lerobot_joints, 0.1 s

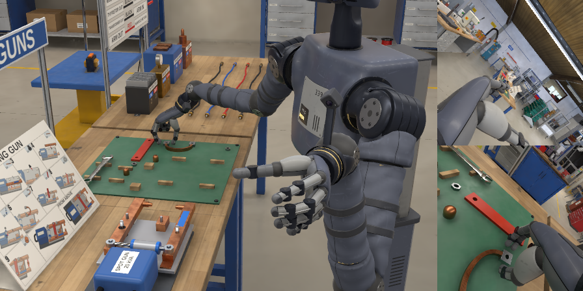R joints -13 48 52 53 65 -57 -44, 286 -785 18, 4 -1 -100, 91 -41 4, 36, tips 15 21 124, 24 72 125, 6 72 126, -10 40 66, -22 39 60. L joints 20 21 31 141 -6 -74 94, 462 488 501, 100 7 4, 8 -99 -11, 96, tips 15 12 123, 21 -106 124, 4 -106 125, -13 -107 122, -28 -104 102. Torso joints 775. Base. Camera 737 1124 872, -30 -86 -41, -95 33 -1
{"right_j1.pos": -13.2, "right_j2.pos": 47.7, "right_j3.pos": 51.7, "right_j4.pos": 53.4, "right_j5.pos": 65.2, "right_j6.pos": -56.6, "right_j7.pos": -44.3, "right_grip.pos": 38, "right_thumb_x.pos": 14.8, "right_thumb_y.pos": 21.1, "right_thumb_z.pos": 124.2, "right_index_x.pos": 23.6, "right_index_y.pos": 71.9, "right_index_z.pos": 125.0, "right_middle_x.pos": 6.2, "right_middle_y.pos": 72.4, "right_middle_z.pos": 125.5, "right_ring_x.pos": -9.9, "right_ring_y.pos": 40.0, "right_ring_z.pos": 65.8, "right_little_x.pos": -21.6, "right_little_y.pos": 38.9, "right_little_z.pos": 59.5, "left_j1.pos": 20.4, "left_j2.pos": 21.1, "left_j3.pos": 30.6, "left_j4.pos": 140.6, "left_j5.pos": -5.9, "left_j6.pos": -74.3, "left_j7.pos": 93.9, "left_grip.pos": 100, "left_thumb_x.pos": 15.0, "left_thumb_y.pos": 12.0, "left_thumb_z.pos": 123.1, "left_index_x.pos": 21.1, "left_index_y.pos": -105.6, "left_index_z.pos": 124.2, "left_middle_x.pos": 4.0, "left_middle_y.pos": -106.2, "left_middle_z.pos": 125.3, "left_ring_x.pos": -12.6, "left_ring_y.pos": -106.9, "left_ring_z.pos": 121.5, "left_little_x.pos": -28.2, "left_little_y.pos": -104.4, "left_little_z.pos": 102.2, "t1.pos": 774.5, "forward.pos": 0.0, "left.pos": 0.0, "turn_left.pos": 0.0}

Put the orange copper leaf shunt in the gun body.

{"right_j1.pos": -12.5, "right_j2.pos": 47.6, "right_j3.pos": 51.2, "right_j4.pos": 52.1, "right_j5.pos": 65.4, "right_j6.pos": -56.0, "right_j7.pos": -45.3, "right_grip.pos": 38, "right_thumb_x.pos": 15.4, "right_thumb_y.pos": 21.2, "right_thumb_z.pos": 123.8, "right_index_x.pos": 23.6, "right_index_y.pos": 72.1, "right_index_z.pos": 125.0, "right_middle_x.pos": 6.1, "right_middle_y.pos": 72.8, "right_middle_z.pos": 124.8, "right_ring_x.pos": -9.8, "right_ring_y.pos": 40.6, "right_ring_z.pos": 65.4, "right_little_x.pos": -21.1, "right_little_y.pos": 38.9, "right_little_z.pos": 58.8, "left_j1.pos": 20.5, "left_j2.pos": 21.1, "left_j3.pos": 30.4, "left_j4.pos": 140.6, "left_j5.pos": -6.1, "left_j6.pos": -74.4, "left_j7.pos": 93.9, "left_grip.pos": 100, "left_thumb_x.pos": 15.0, "left_thumb_y.pos": 11.9, "left_thumb_z.pos": 123.1, "left_index_x.pos": 21.1, "left_index_y.pos": -105.6, "left_index_z.pos": 124.2, "left_middle_x.pos": 4.0, "left_middle_y.pos": -106.2, "left_middle_z.pos": 125.3, "left_ring_x.pos": -12.6, "left_ring_y.pos": -106.9, "left_ring_z.pos": 121.5, "left_little_x.pos": -28.2, "left_little_y.pos": -104.4, "left_little_z.pos": 102.2, "t1.pos": 774.5, "forward.pos": 0.1, "left.pos": -0.1, "turn_left.pos": 0.0}
